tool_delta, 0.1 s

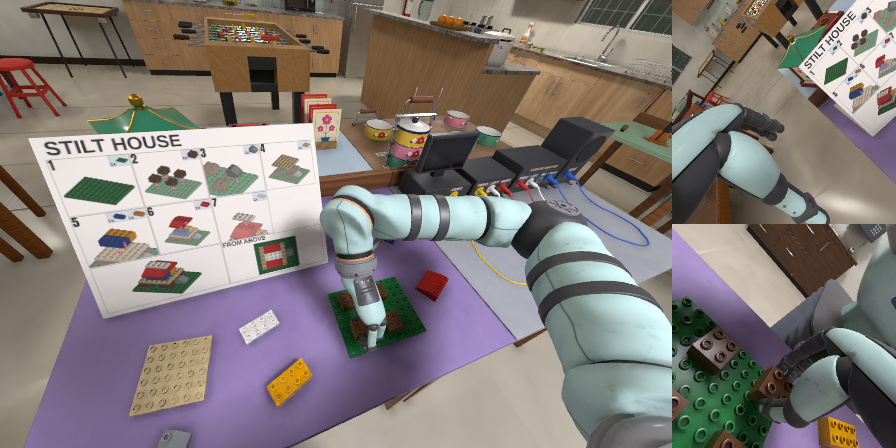R 90 420 185, 0 100 0, 33 0 -95, 26, tips 13 20 104, 17 58 105, 3 58 105. L -406 89 34, 0 100 0, 34 0 -94, 81, tips 13 10 103, 18 -89 104, 3 -90 105. Base. Head -21 29. Camera 1243, 7 69 72, 99 -10 0

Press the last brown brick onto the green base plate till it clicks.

R500499501500500500485t502524492i500484495m500491497 L500500500 B500500500 E501500
